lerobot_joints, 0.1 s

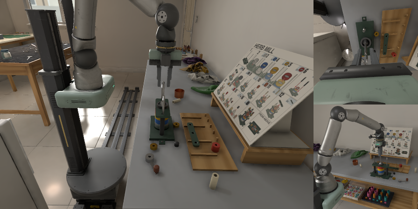R joints 51 19 19 102 -7 60 60, 435 -283 1009, 0 0 -100, 100 0 0, 24. Torso joints 483. Base. Camera 398 -891 1240, 2 88 -47, 100 -1 3
{"j1.pos": 51.1, "j2.pos": 19.3, "j3.pos": 19.1, "j4.pos": 102.0, "j5.pos": -7.3, "j6.pos": 59.9, "j7.pos": 60.4, "grip.pos": 22, "t1.pos": 483.0, "forward.pos": 0.0, "left.pos": 0.0, "turn_left.pos": 0.0}

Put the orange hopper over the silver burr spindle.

{"j1.pos": 50.9, "j2.pos": 17.7, "j3.pos": 19.2, "j4.pos": 100.1, "j5.pos": -6.5, "j6.pos": 63.2, "j7.pos": 60.2, "grip.pos": 22, "t1.pos": 483.1, "forward.pos": 0.0, "left.pos": 0.0, "turn_left.pos": 0.0}
